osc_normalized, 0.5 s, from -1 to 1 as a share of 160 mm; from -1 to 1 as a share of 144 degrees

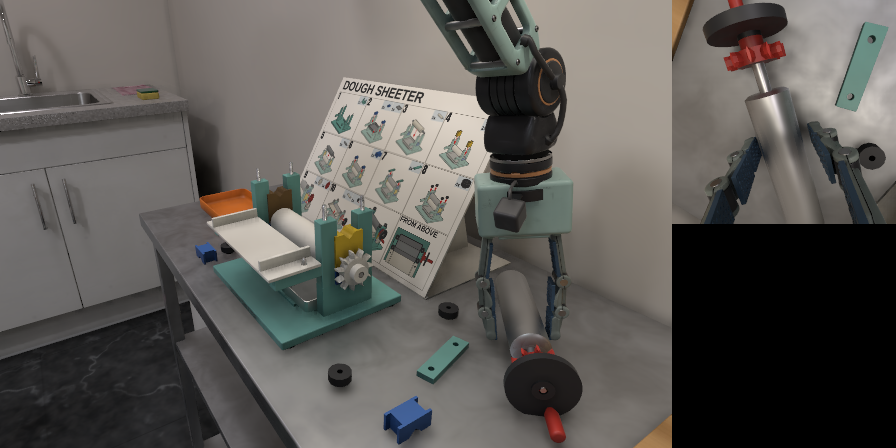R 628 -106 832, 6 -13 -99, -71 69 -13, 58. Base. Camera 186 -389 1171, 49 78 -40, 84 -54 -2

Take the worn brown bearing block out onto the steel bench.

[-0.009, 0.026, 0.294, 0.000, 0.000, -0.002, 0.15, 0.000, 0.000, 0.000]
